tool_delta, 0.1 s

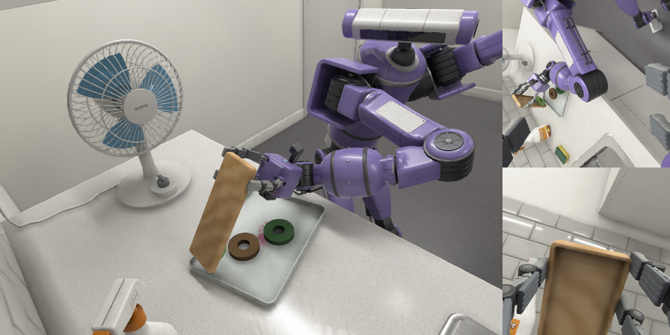R -64 396 533, -61 -53 -59, -65 -8 75, 85. L 608 191 613, -64 75 18, 77 63 10, 128. Camera 618, -6 58 81, 100 10 0

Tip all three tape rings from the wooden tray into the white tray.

R500500500500500500488 L500500500
